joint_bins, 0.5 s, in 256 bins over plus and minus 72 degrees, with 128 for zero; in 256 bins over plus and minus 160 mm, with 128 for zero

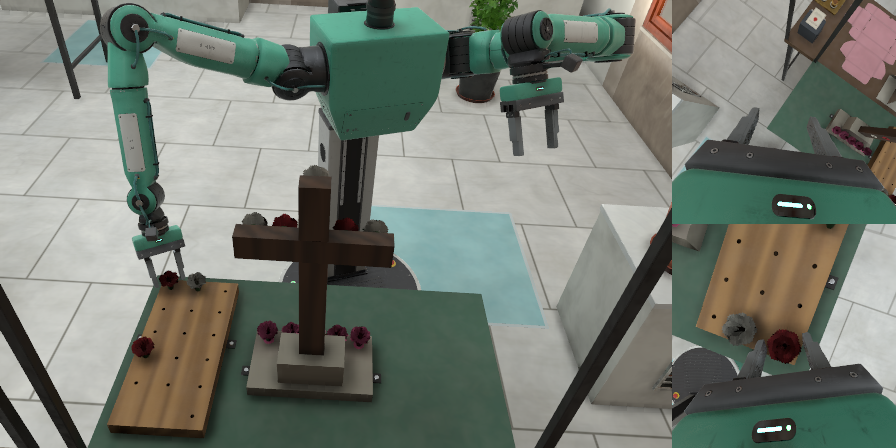R joints -14 117 -51 109 33 6 65, 361 -634 869, 42 7 -91, 17 -99 0, 54. L joints 116 29 -87 97 -94 94 72, 632 98 1303, 50 5 -87, 9 -100 0, 72. Torso joints 677. Base. Camera 1352 -564 1845, -72 26 -65, 31 95 4

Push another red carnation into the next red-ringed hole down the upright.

127 127 128 127 128 128 128 61 128 128 128 128 128 128 128 166 128 128 128 128
